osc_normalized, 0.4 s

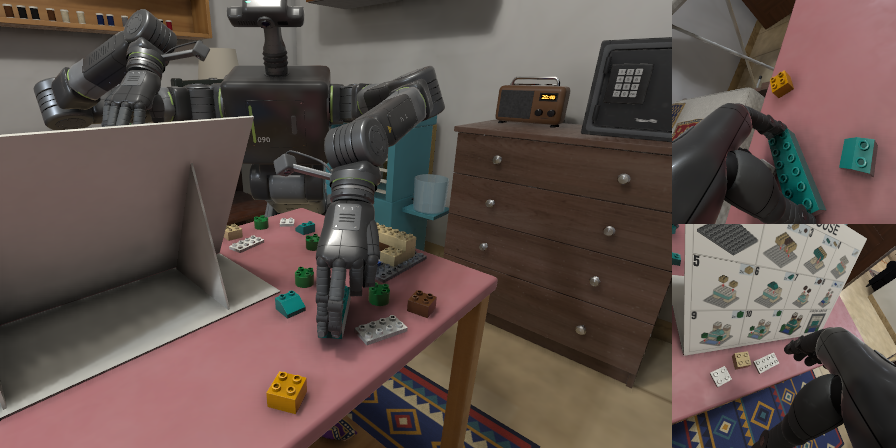R 528 -167 191, 0 0 -100, 100 0 0, 96, tips 15 -12 123, 21 106 124, 4 106 125, -13 107 122, -28 104 102. L 780 184 30, 0 0 -100, -99 11 0, 91, tips 15 8 124, 23 -99 126, 6 -97 125, -10 -41 58, -22 -40 52. Base. Camera 1223 198 317, -93 -3 -36, -3 100 0

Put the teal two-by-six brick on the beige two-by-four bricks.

[-0.002, 0.000, 0.001, 0.000, 0.000, 0.000, -1.00, 0.000, 0.000, 0.000, 0.000, 0.000, 0.000, 0.000, 0.000, 0.000, 0.000, 0.000, 0.000, 0.000, 0.000, 0.000, -0.526, 0.191, 0.191, 0.003, 0.011, 0.632, -0.59, 0.000, 0.000, 0.000, 0.000, 0.000, 0.000, 0.000, 0.000, 0.000, 0.001, -0.009, -0.007, -0.004, -0.010, -0.010, 0.000, 0.000, 0.000]
